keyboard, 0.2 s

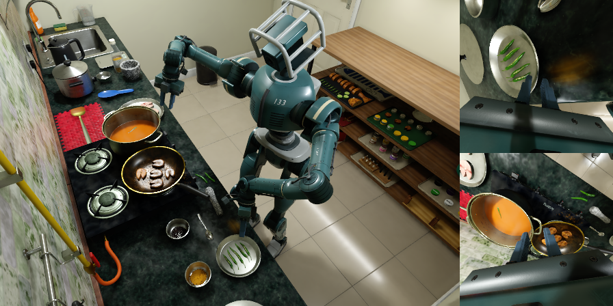R -265 786 1035, -24 96 -12, 92 19 -35, 30. L 55 1102 609, -10 83 -55, 14 55 82, 19. Base. Camera 1992, 0 72 69, 100 0 0

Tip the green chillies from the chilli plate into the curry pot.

L> a1 f8 s5
